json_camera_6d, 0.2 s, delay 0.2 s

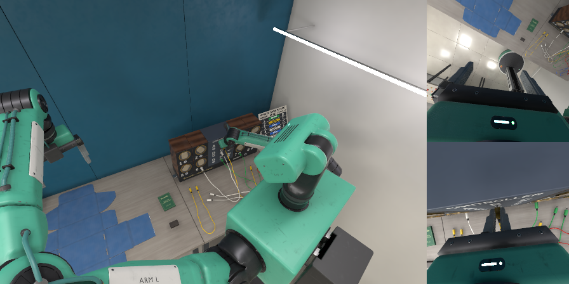R 64 33 1487, -23 33 92, 88 -32 34, 11. L -402 77 631, -1 71 70, 71 -49 50, 110. Base. Camera 1283, 1 -71 -70
{"right": {"position": [0.064, 0.033, 1.487], "rotation": [-0.407, -0.887, 0.217, 0.885, -0.324, 0.336], "gripper": 0.011}, "left": {"position": [-0.402, 0.077, 0.631], "rotation": [-0.700, -0.507, 0.503, 0.714, -0.486, 0.504], "gripper": 0.110}, "base": [0.000, 0.000, 0.000]}

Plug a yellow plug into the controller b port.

{"right": {"position": [0.059, 0.025, 1.493], "rotation": [-0.395, -0.895, 0.207, 0.888, -0.315, 0.334], "gripper": 0.000}, "left": {"position": [-0.404, 0.076, 0.632], "rotation": [-0.700, -0.506, 0.504, 0.714, -0.486, 0.504], "gripper": 0.110}, "base": [0.000, 0.000, 0.000]}
